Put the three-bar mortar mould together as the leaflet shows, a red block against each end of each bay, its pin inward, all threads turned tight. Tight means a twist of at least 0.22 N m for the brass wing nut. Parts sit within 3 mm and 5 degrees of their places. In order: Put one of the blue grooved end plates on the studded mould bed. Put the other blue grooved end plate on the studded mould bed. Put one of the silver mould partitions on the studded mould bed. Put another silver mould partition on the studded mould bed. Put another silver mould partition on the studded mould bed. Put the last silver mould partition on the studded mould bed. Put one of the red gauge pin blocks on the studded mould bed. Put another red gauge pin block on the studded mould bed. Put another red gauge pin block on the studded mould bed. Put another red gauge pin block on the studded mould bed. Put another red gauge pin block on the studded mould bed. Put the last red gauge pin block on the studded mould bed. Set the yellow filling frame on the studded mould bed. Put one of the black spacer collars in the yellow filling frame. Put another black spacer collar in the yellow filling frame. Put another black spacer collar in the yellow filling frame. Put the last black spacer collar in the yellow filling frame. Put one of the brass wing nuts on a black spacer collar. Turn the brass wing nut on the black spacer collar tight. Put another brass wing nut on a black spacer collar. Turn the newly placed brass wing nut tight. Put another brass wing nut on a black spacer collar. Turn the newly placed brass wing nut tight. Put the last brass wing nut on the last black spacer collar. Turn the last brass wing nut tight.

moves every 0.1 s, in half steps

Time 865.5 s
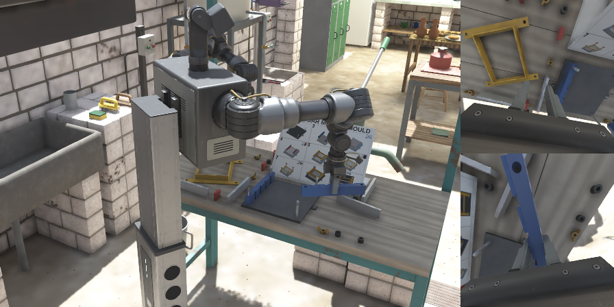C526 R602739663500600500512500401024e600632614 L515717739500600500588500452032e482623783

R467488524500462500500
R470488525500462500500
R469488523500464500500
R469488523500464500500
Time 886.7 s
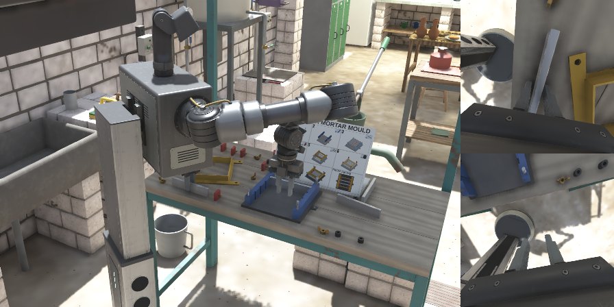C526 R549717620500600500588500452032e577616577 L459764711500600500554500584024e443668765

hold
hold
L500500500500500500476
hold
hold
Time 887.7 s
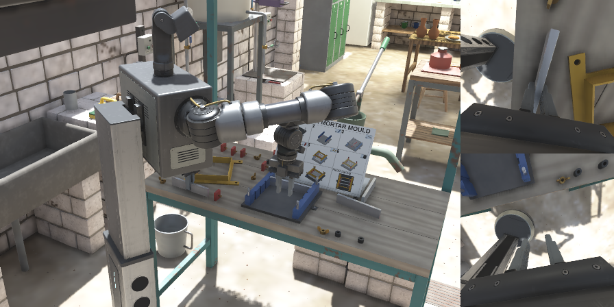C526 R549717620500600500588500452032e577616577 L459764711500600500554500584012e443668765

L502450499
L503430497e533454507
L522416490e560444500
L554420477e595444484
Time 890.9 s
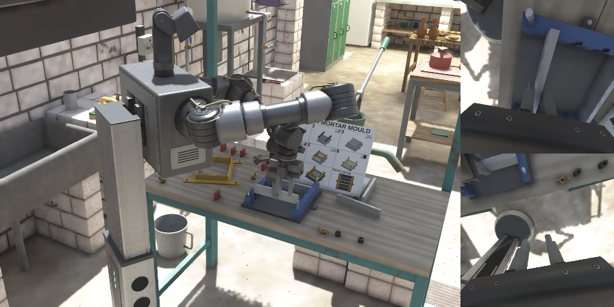C526 R549717620500600500588500452032e577616577 L548752676500600500548500588012e509652710

L499516498
L500510500
hold
hold
hold
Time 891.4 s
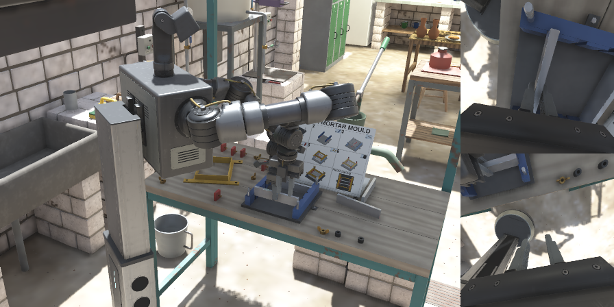C526 R549717620500600500588500452032e577616577 L549754675500600500548500588012e508654709

hold
L498506501
L498518501
L500526500
L499524498
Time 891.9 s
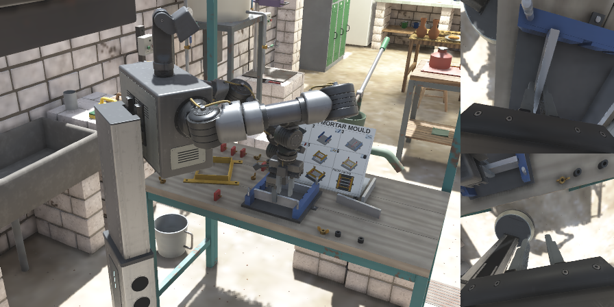C526 R549717620500600500588500452032e577616577 L548758676500600500548500588012e508657708

L499516498
L500508500
L500500500
hold
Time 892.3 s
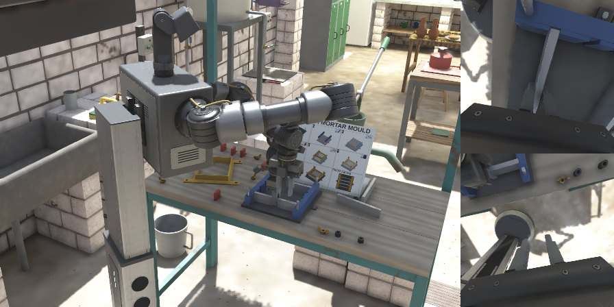C526 R549717620500600500588500452032e577616577 L549761676500600500548500588012e508659707

hold
hold
L500502500500500500512
hold
hold
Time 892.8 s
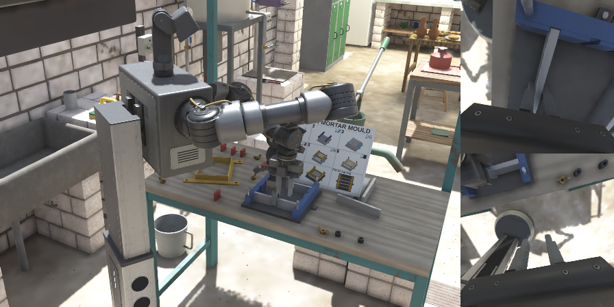C526 R549717620500600500588500452032e577616577 L548761676500600500548500588012e508659707

hold
hold
hold
L498488501
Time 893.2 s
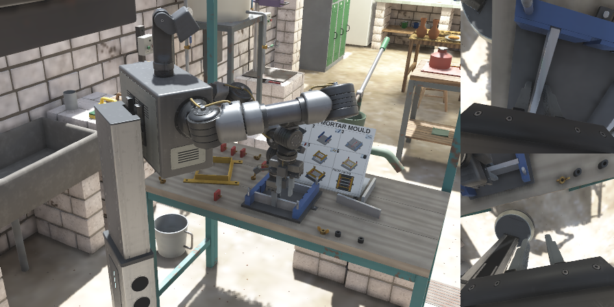C526 R549717620500600500588500452032e577616577 L549762675500600500548500588024e508659707

L498466501
L500442500
L499424498
L490424515501494502500
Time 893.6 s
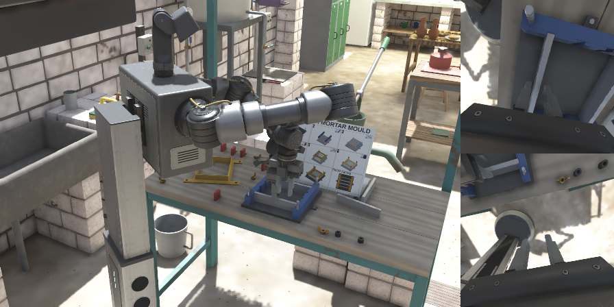C526 R549717620500600500588500452032e577616577 L548753675500600500548500588024e508652711

L471440545501482502500
L455464571500470500500e466474586
L448484583500466500500
L447496585500466500500
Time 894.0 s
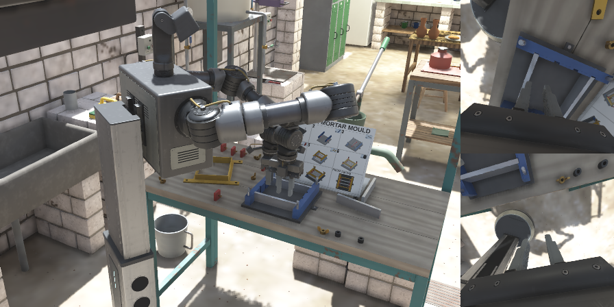C526 R549717620500600500588500452032e577616577 L541742688501600501532499595024e503646726

L448502583498466501500
L450504582498464501500
L448506583501464502500e443500570
L448508581501466502500
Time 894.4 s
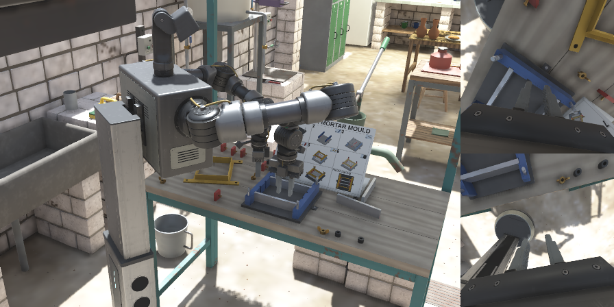C526 R549717620500600500588500452032e577616577 L530743706500600500506500600024e490647743

L451508576500468500500
L457508568500472500500
L467506555500478500500
L479504535500486500500
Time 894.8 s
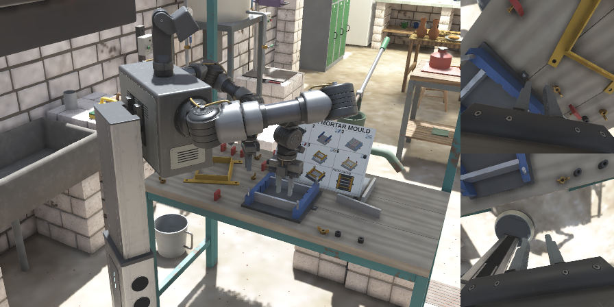C526 R549717620500600500588500452032e577616577 L521744720500600500486500599024e479648754

L491502513
hold
hold
hold
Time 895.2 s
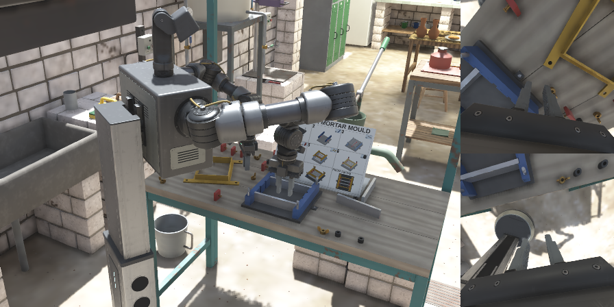C526 R549717620500600500588500452032e577616577 L520744722500600500483500599024e477649755

hold
B502500495
B505500485
B509500473
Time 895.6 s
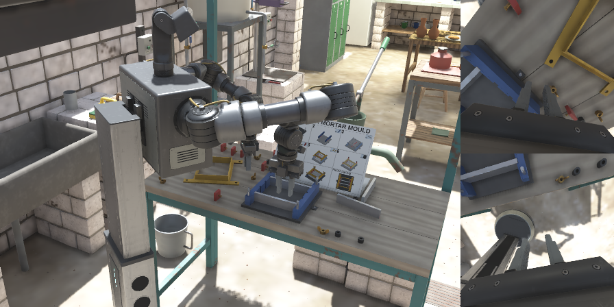C526 R550717619500600500587500451032e577616575 L522744721501600500485500599024e481649755

L506500498 B513500463
R505502496 B517499454
R503502497 B520499445
L501500498 B522499439
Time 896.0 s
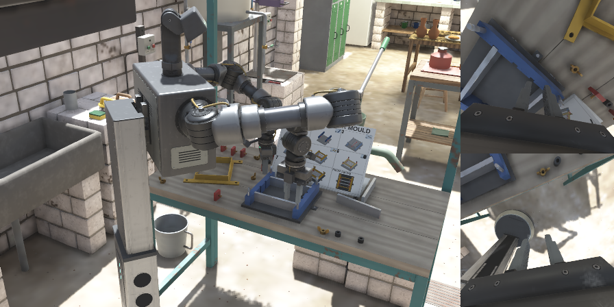C526 R556717606500600500580500439032e577616559 L542744711501600500499500600024e505649751

R499500498 B524499433
B526498427
L501500498 B527498423
B528498421
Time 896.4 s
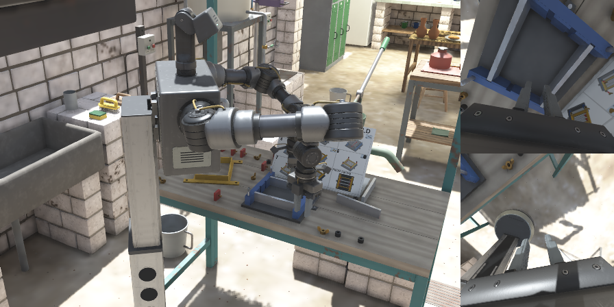C526 R561717588500600500567500426032e572616534 L567744694501600500517500598024e543649737

B528498422
B528498422
R496498499 B528498423
B526498428
